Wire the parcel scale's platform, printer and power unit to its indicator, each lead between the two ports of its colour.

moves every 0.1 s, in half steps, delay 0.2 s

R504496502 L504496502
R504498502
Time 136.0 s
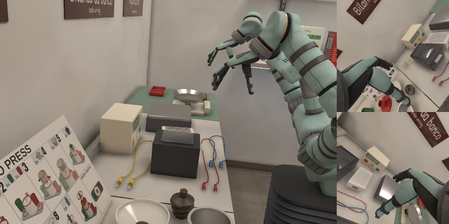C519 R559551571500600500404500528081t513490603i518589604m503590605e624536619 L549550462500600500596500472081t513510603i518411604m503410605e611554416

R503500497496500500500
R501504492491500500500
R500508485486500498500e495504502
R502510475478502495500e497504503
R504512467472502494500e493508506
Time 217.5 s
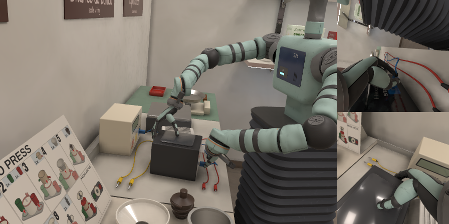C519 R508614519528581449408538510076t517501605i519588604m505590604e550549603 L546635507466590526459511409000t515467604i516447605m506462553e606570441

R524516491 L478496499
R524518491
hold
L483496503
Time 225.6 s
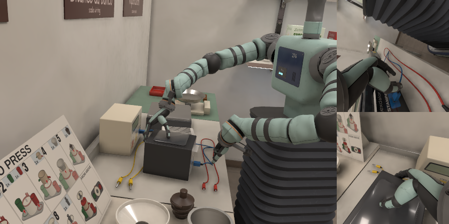C519 R501614511529573438410543509075t515506605i519592603m505595603e553553596 L553629507463593509479501402013t513479604i513442605m506463563e611561433

R548502495
R545504496
R528504497
R513506501
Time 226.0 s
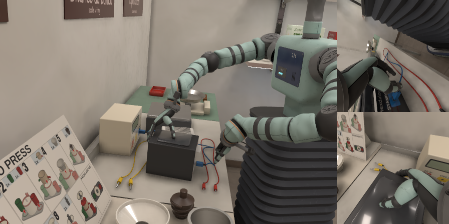C519 R506614510529573438410542508080t515506605i522596600m508600601e552552599 L555629507463593507480500402013t513479604i513442605m506463563e611560433

R509502515t498500500i496481505e499502502
R510500526t498499500i497484504m497486503
R512500532t498498500i497486504 L503496503
R515500531i497488503
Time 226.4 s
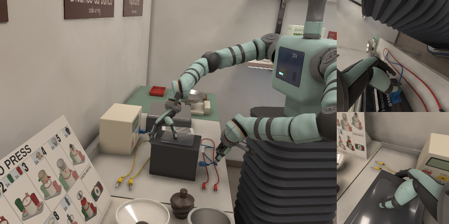C519 R507614511530573438410543507076t514505605i521592602m507595603e551552600 L555628507463593507480500402013t513479604i513442605m506463563e611560433

R514500522t499500500i497488503
Rt499505500i497487502m498490501
Rt499505500
Rm498491501
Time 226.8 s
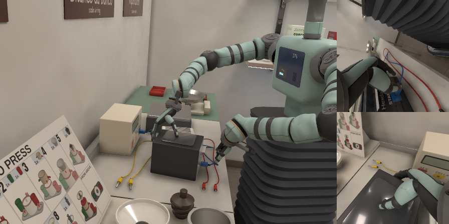C519 R507615516531572438410544507075t514502605i520588604m506591604e551552605 L555628507463593507480500402013t513479604i513442605m506463563e611560433

hold
Ri498489502
L503496503
R508498501 L502496505
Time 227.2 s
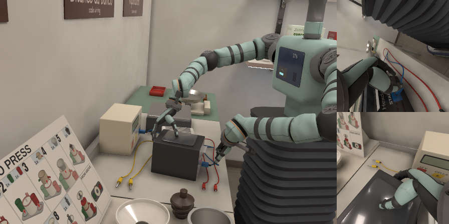C519 R508615516531572438411544507071t514503605i519586604m505589604e551552605 L555628507463593507480500402013t513479604i513442605m506463563e611560433

hold
Rt499503500i498491502m499494501
Rt499501500i499492501
Rt499500500i499493501m499496500
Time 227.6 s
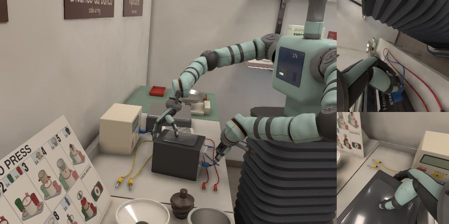C519 R508615516531572438411545508070t514503605i519584604m504587605e551552605 L555628507463593507480500402013t513479604i513442605m506463563e611560433

Ri499494501
Rt499500500
Rt499500500i499495501 Lt500499500i500501500
Rt499499500 L498502499500502500500t500497500i500503500
Rm500497501 L495506498500506500500t502481494i502518494m500500498
L491510496500508500500t500498500i500502500m499500500
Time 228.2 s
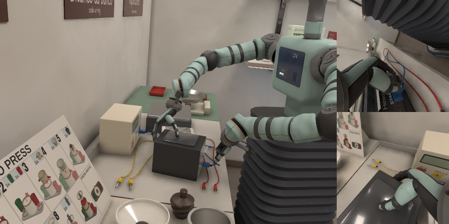C519 R508615516531572438411545508071t514502605i518584604m504586605e551552605 L555628507463593507480500402013t513478604i513443605m506463563e611560433

L489512495500506500500t501484495i502515495m500500499
L492512499500506500500t499508503i499492503m500500501
Rt499503500i499494501m500497500 L496510500
Rt499504500m500496500 L498508499
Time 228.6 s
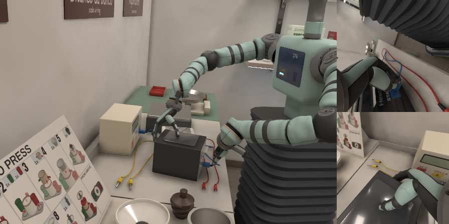C519 R508615516531572438411545508071t514501605i518583605m504586605e551552605 L553631506464593509476500403000t513469602i514451603m505463562e609562434

Ri499494501 L500508500
Rt499502500m500497500
Rt499501500i500495501
Rt499500500i500496501m500498500
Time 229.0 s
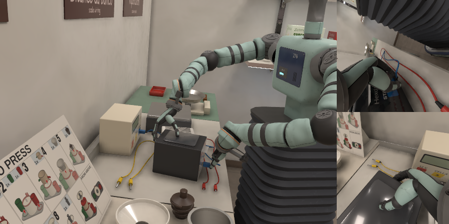C519 R508615516531572438411545508069t513502605i518583605m504585605e551552605 L551634506464593510474501403009t513475605i513446605m506463563e609564436

hold
Rt499500500 Lt500497500i500502500
Rt499500500 L501498503t500494500i500505500
L499498502
Rt499500500 Lt500494500i500505500
Ri499497500 Lt500495500i500501500
L499496502t500499499i500502499
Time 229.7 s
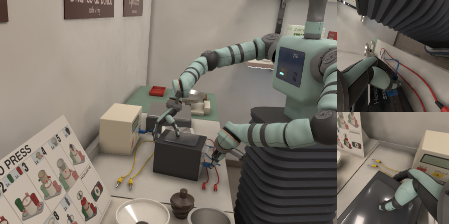C519 R508615516531572438411545508070t513501605i518582605m504585605e551552605 L551634506464593510474500403003t513472605i513449606m506463563e609564436

L497498503t500494497i501508497m500500499
Lt501488495i503514495m500500497
Lt501484494i503517494
Lm500500497
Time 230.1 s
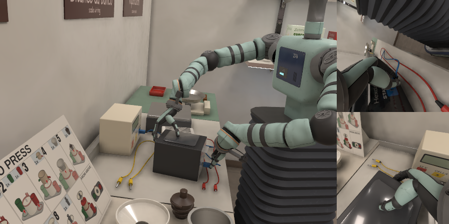C519 R508615516531572438411545508070t513501605i518583604m504585605e551552605 L551634506464593510474501403001t513470604i513450605m506463563e608564436

Rt500499500 L501496503m500500497
Lt500484493i502517492
R506498501i500496501 L497496503t501479490i504521489m500500497
R509498500 L492496503t501478490i502521489
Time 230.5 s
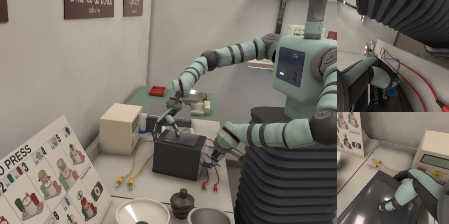C519 R508615516531572438411545508071t513501605i518583604m504586605e551552605 L551634506464593510474501403000t514468604i514452605m506463559e608564436

R511496500 L490496502m500500497
R513496501m500497501 L486496502
Rt500503500i499491502m500494501 L486494502499500502500m500500498
R510500498t499498500i499492502m499489501 L489494504
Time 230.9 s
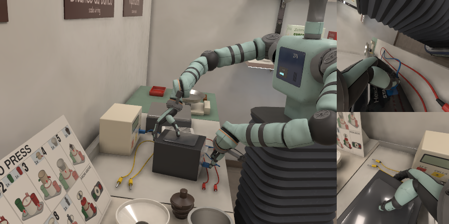C519 R508615516531573438411544508074t513500605i519586604m504588604e551552605 L550634506465593510474500403000t514467604i515454604m506463556e608565437

Ri498489503m499486502 Lm500499498
Ri498487503m499484501
Rt500498500i498486503m499482501
R514498498499498497500i498484503m499480501
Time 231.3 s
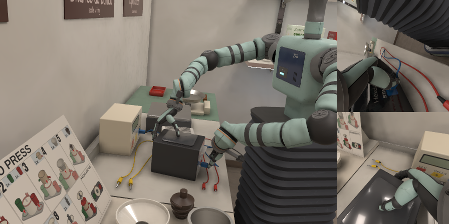C519 R508614516530573438411544508077t513501605i519589603m504591604e551552605 L549634506465593510474500404000t514467604i515454604m506463554e607565437

Ri498483503m498479501
Ri498481503m498478501
R505494502500500500500i498481502m499476500 L504496502500500500500
Ri498480502m499475500
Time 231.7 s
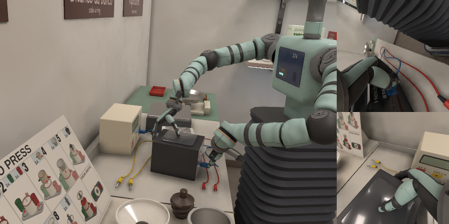C519 R508615517530573438410543508078t513498605i519588604m504589604e550552606 L548634506465593510474500404000t514467604i514454604m506462553e607565437

Ri499482501m500478499
R515496496t500501500m500480499
Rm500481498
hold
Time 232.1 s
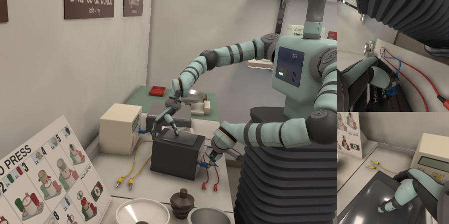C519 R506614518529574439410542509071t513497605i517580605m503581605e550552606 L549635506465593510473500404000t513467604i514454604m506462553e607564437

R520496494t499502500 L499494502501500503500
R526496492498498495500i499488501 L495492502
L493492501500498504500
R523500493498498495500i499488501
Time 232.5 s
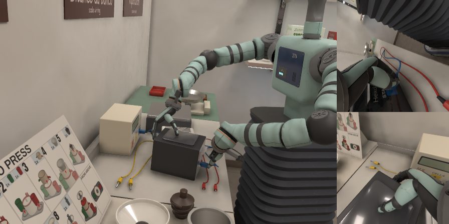C519 R506614517528574438410542509070t513497604i518579605m503580605e550552606 L549635506465593510473500404000t513467604i514454604m506462553e607565437

Rm500481499
Rm500480499
Rt500499500
R521500492m500479499 L492492503
L489492506
R521500492i499486502 L484492506
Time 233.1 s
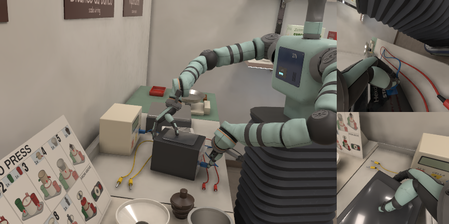C519 R507614517529573438410543509071t513498604i518581605m503582605e550552606 L548634506464593510474500404000t513467604i514454604m506462553e608565437

Rm500478499 L485494504
R518500493i499485502 L486494502
Rm500476498
hold
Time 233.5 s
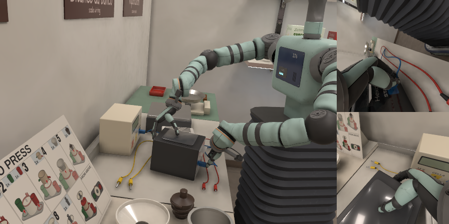C519 R507614517529573438410542509073t513497604i518582605m504583605e550552606 L547634507464593510474500404000t514467604i514454604m506462553e606565438

Ri498483501
R524502491m499475498
hold
R519502491t500497500i498487502m499478499 L497496501t502481491i503517491m500500501
